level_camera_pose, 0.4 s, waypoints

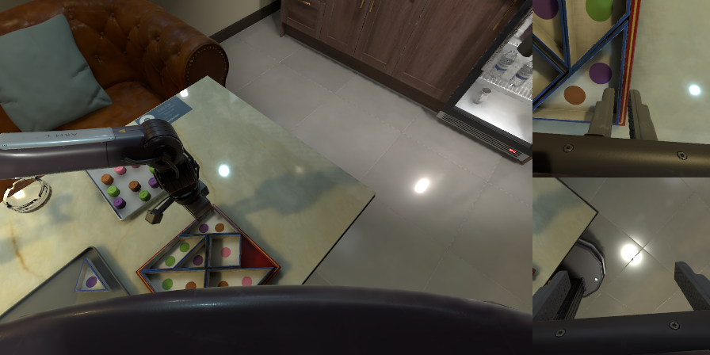R 427 211 344, 0 100 0, 100 0 3, 110. L -182 646 274, 0 100 0, -73 0 68, 14. Base. Camera 696, 0 86 52, 100 0 0
R607553336500600500600500503110 L454661318500600500427500568014 B500500500

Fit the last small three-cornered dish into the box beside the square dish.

R607553336500600501600500503110 L442652310500600499445500584014
